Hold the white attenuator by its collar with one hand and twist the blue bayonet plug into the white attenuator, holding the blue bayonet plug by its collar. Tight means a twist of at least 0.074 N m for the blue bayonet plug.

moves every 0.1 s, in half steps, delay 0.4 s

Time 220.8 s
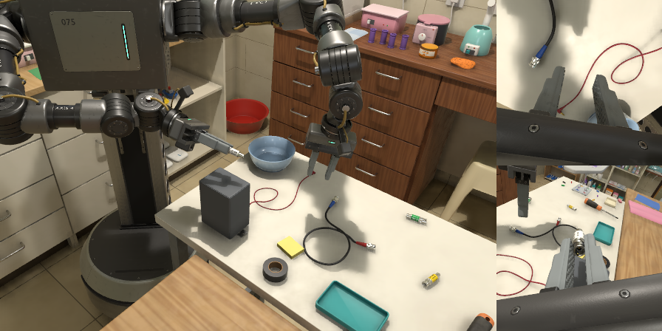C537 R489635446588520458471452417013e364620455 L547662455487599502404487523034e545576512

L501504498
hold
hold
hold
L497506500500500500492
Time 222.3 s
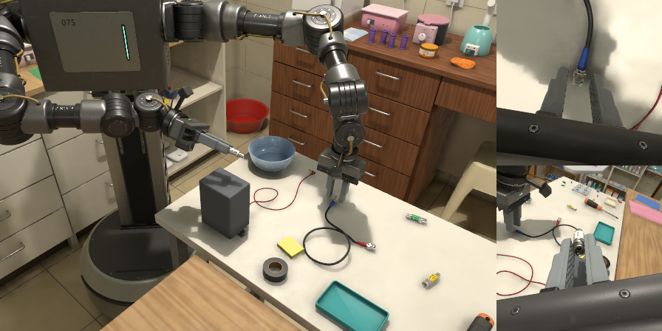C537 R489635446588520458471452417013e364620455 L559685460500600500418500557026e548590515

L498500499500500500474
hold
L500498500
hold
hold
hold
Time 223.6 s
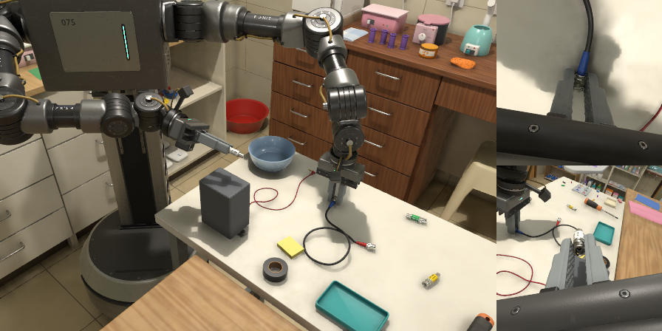C537 R489635446588520458471452417013e364620455 L559687460500600500418500557013e548591514

R497500500526506488500 L468360489507472501500e481422485
R500502500535508482500 L441382477510450500500e466410462
R498500499542510480500 L417414468513428500500e456418446
R498498499546510478500 L400446462517412498500e446432430
R497498500547510477500 L392466458518404497500e443452422
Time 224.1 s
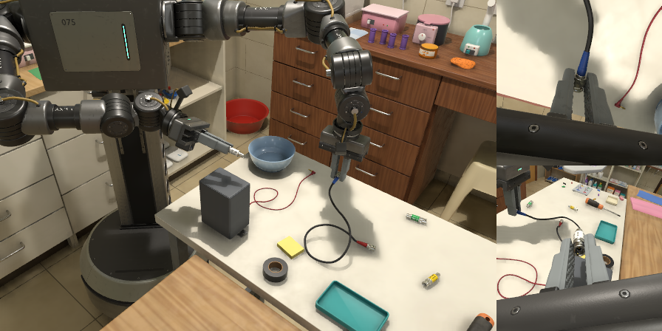C537 R489635446588520458469457415013e364621455 L558666460500600499416500555013e548583518

R500500500547510477500 L388476457518400494500e435458418
R500500500547512477500 L386478456518400491500e428458420
R500500500547512477500 L386478459519400490500e420460421
R499500502547512477500 L388478460519402487500e416464426
R499498502547510477500 L397480465517412486500e418470436
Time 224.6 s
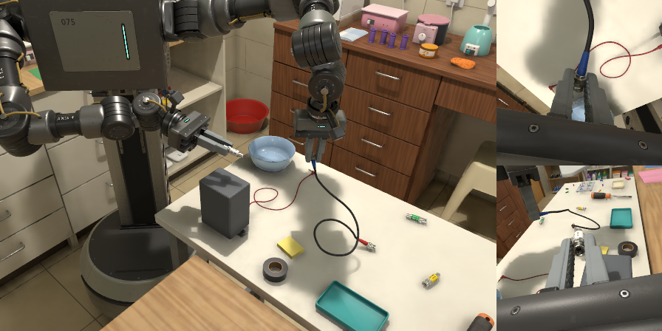C537 R489635446589520458457499410013e364632459 L536646451498599511401499489013e538565504

R499498502543510479500 L410482470516426487500e429478447
R499500502535508482500 L436488484510450490500e453486466
R502500501526506488500 L457490493507470495500e473492483
R502498501516504493500 L476494501503488497500e485490496
R502498501509502495500 L487496503e493490502
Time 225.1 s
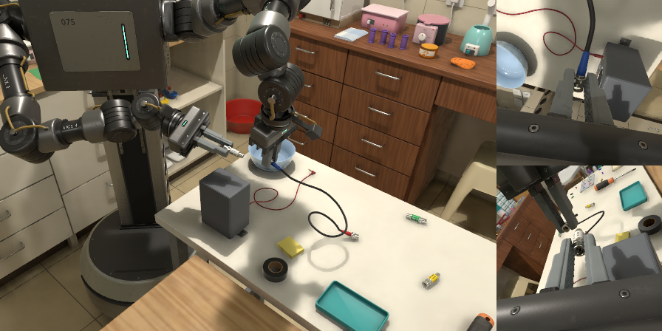C537 R489635446588520458453542422013e365643465 L510641441495597523438515423013e519556486

Le497492503
hold
hold
hold
L499500502
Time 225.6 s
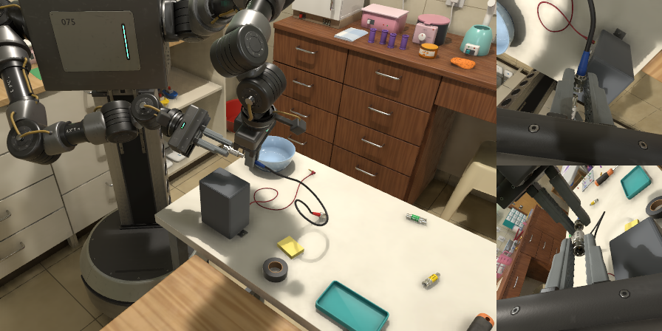C537 R489635446588520458455559433013e366647469 L501639440494596526454521414013e511553482

L497500503500498497500
L495498503499500494500
L495498503499500494500
L493498505499500494500
L493498505
L495498503500500497500
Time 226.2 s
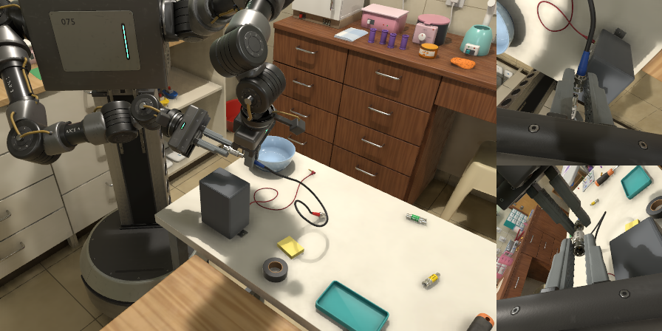C537 R489635446589520458455559433013e366648469 L501639440494596526454521414013e511553482

L496498502
L496498502
L496498502
hold
L497498500
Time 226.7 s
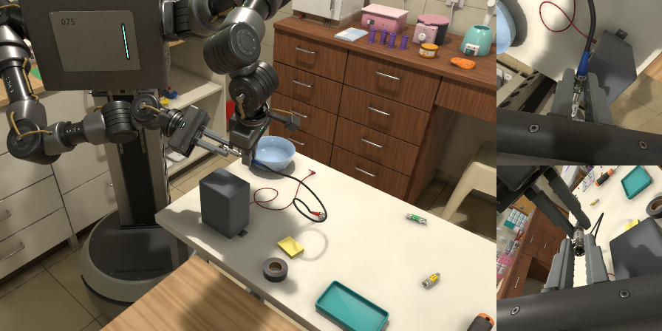C537 R489635446589520458455559433013e366648469 L500639441498597526455522413013e511552482

hold
hold
L497500500
L499502502
hold
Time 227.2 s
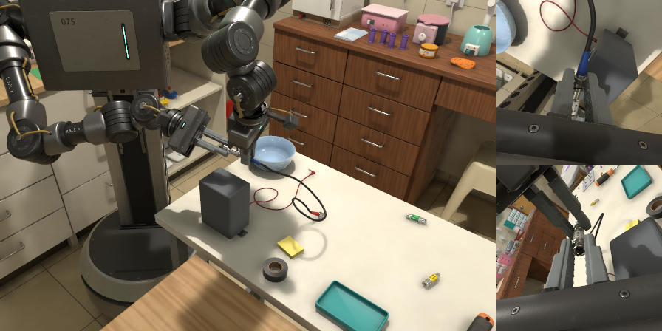C537 R489635446589520458455559433013e366648469 L499639441498597526455522413013e511552482

L500498503
L499496502
hold
L496498502
L496500502
L493498502
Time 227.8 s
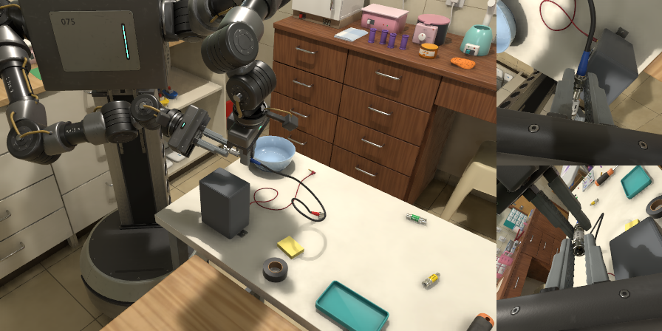C537 R489635446589520458455559433013e366648469 L499639442498597526455522413013e511552482

hold
L496498502
hold
hold
hold
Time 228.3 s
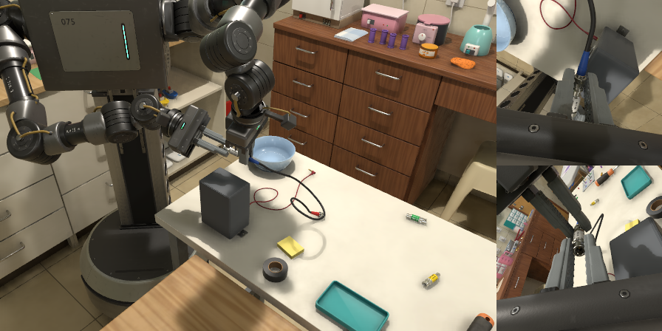C537 R489635446589520458455559433013e366648469 L498639442498597526455522413013e511552483

hold
L497498500
L496498502
hold
L499500502496498502500
L500500500488498505500
L500500500473494511500
L500500500459490518500
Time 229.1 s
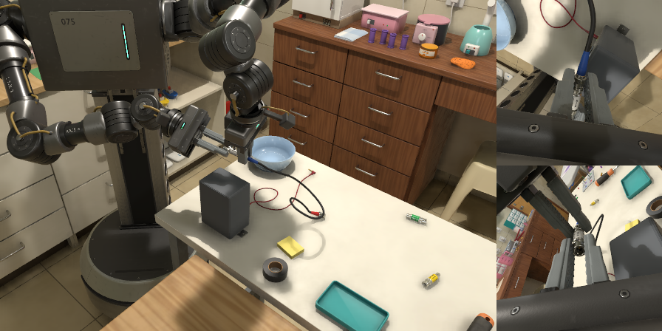C537 R489635446589520458455559433013e366648469 L497639442498597526455522413013e511552483

L498500499448488525500
L498498499444488527500e620568619
L498498499443488528500
L498498496443486528500
L498498496443486528500
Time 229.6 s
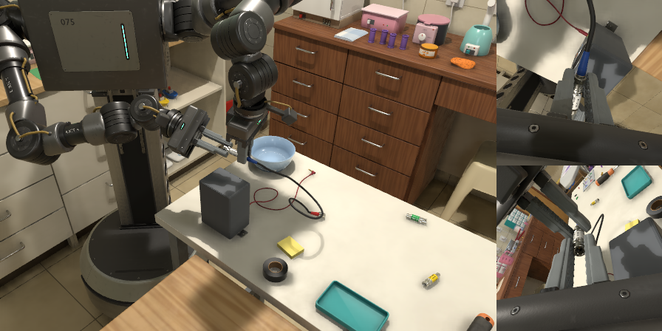C537 R489635445589520459455559433013e366648469 L497639442491599510457505410013e523553492

L497498497442488527500
L498498499443488526500
L498498499444488527500
L497498497444488527500
L497498497444488527500
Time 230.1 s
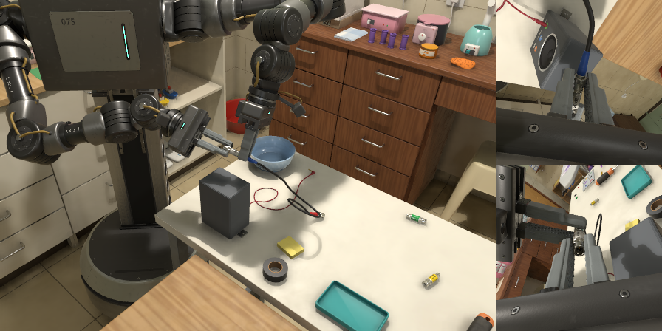C537 R489635446589520458455559433013e366648469 L497639441472590467470459414013e548573521

L497498497444488527500
R499498502505502497500 L498496499450490523500
R500498503535508482500 L500498500463492516500
R500500500569516466500 L500500500477496509500
R498500499589522454500e514538540 L498500499489498504500
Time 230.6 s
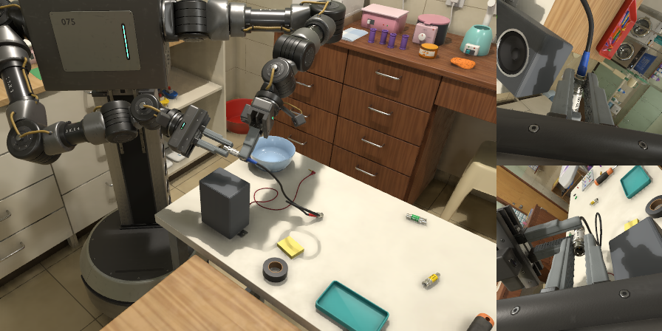C537 R489635446588521458455559433014e366648469 L496638441461552424494416446013e555595547

R497500497589522454500e501512511 L498500499
R497500497561514470500e495496493
L501502498
hold
R499498502 L504500498
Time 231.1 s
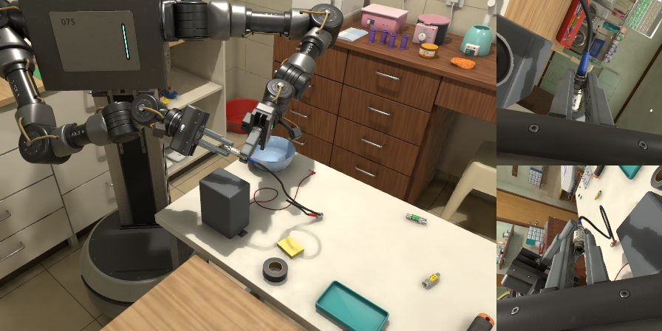C537 R489635446589520458463586464013e369654476 L497638441461524411508405471013e555600553

hold
hold
hold
L500500500
R497498503500500500519 L499500502
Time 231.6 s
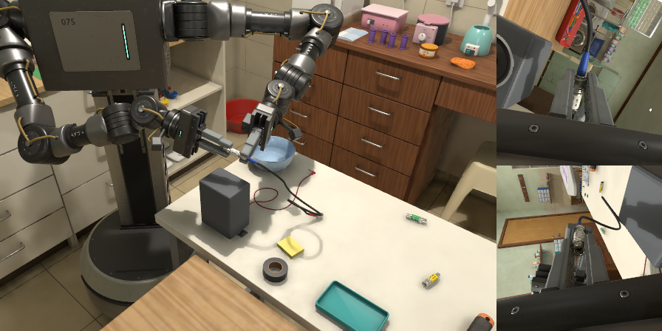C537 R489636446589520458474596491013e369653475 L497638441461523411508405471013e555600553

hold
hold
R498500499 L498498499
R497500500
R488498505
R474494512
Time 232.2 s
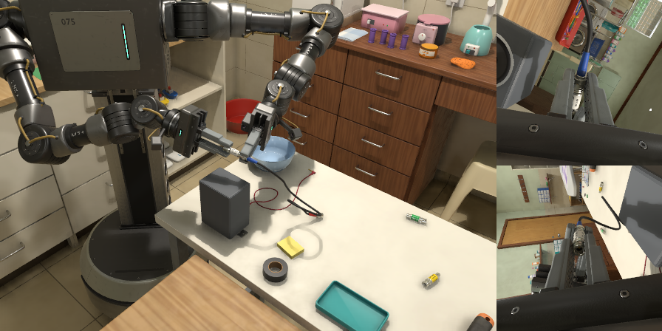C537 R489635446589520458474596491020e369653475 L497638441461523411508405471013e555600553

R455490520 L503498503500504497500
R441486524 L513500506500508490500
R428480521 L535500511506520474500
R423476515 L561500517510530456500
R428476506 L589500524517542441500
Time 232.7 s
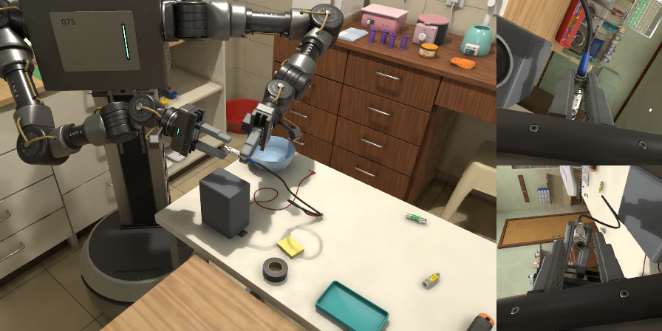C537 R487635447588520458474596491032e367654475 L497638440461524411508405471013e555600553

R436478499 L608500529526550431500
R453484495 L615500533534550427500
R467488493 L618498532541550425500
R483494496 L610500530546544429500
R493496499 L604498531549540431500
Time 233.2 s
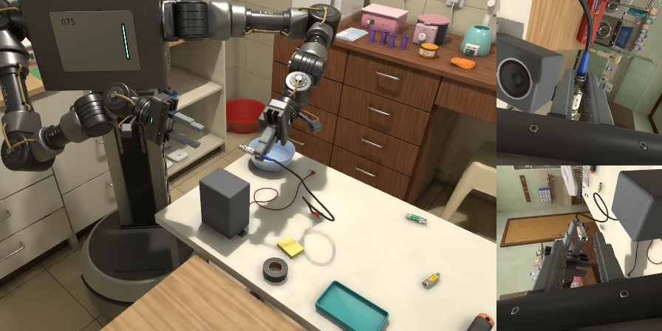C537 R470630451588520458474596491032e355659474 L508638444453540421477408467013e554600559

L594508528548532436500e479414384
L583522524545526442500e472406405
L579534523542518446500e468412422
L566560520533514457500e475454436
L550590515524508468500e485496452
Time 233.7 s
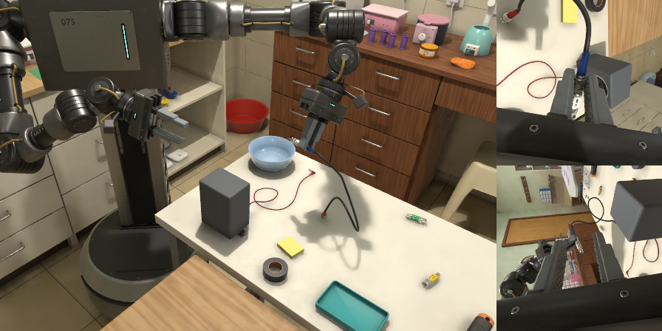C537 R463628450588520458474596491032e351658472 L535638451466585459420451465013e554589540

L529616508515504481500e495526465
L515624504
L503624503
L499622502e505562488
L497604500e503560490
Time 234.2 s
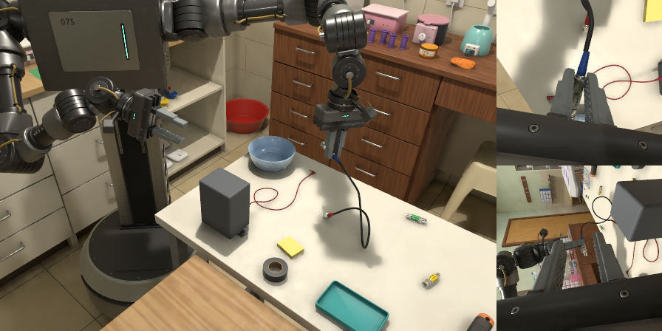C537 R463628450589520458474596491032e351658472 L552649456498600491405495470013e548575522

L500582500e500548490
L501552498e501532496
L499532502e500522497
L497516500e502516501
hold
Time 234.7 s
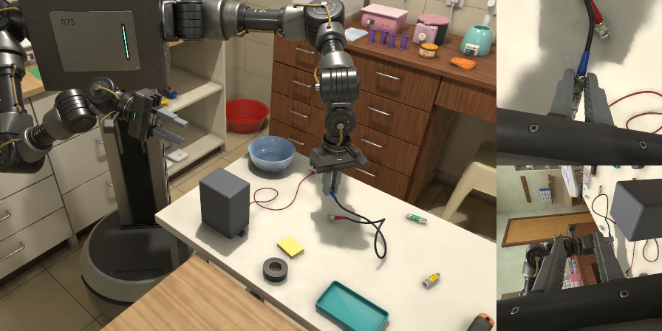C537 R463628450588520458474596491032e351659472 L554679457501600495404500471013e549587517

hold
L500498500
hold
hold
hold
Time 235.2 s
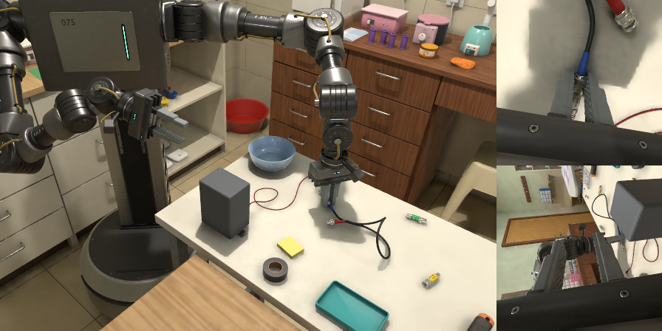C537 R463628451589520458474596491032e351659472 L554687457501600494404500471013e549592517

hold
hold
hold
hold
hold
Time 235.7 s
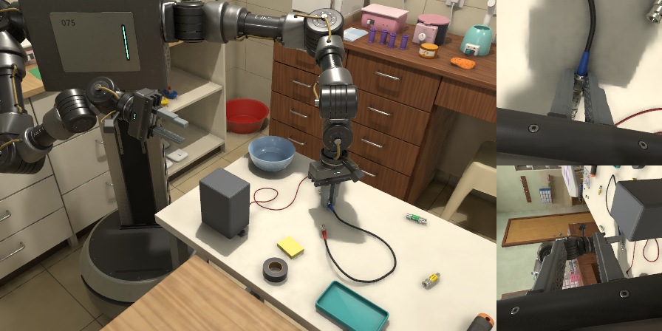C537 R463628450589520458474596491032e351659472 L554687457501600494404499471013e549592517

hold
L500500500500500500519
hold
hold
hold
